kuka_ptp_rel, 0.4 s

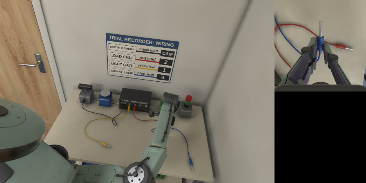R joints 75 109 -81 88 109 -99 91, 696 -251 95, 0 0 -100, -97 -26 0, 12. Torso joints 571. Base. Camera 77 -431 933, 65 37 -66, 54 -84 7

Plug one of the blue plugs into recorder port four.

PTP_REL {A1 -5.90, A2 -1.93, A3 1.82, A4 0.23, A5 -2.06, A6 -1.48, A7 -26.70}
GRIP(0.5)
SET_torso({t1 1.3})
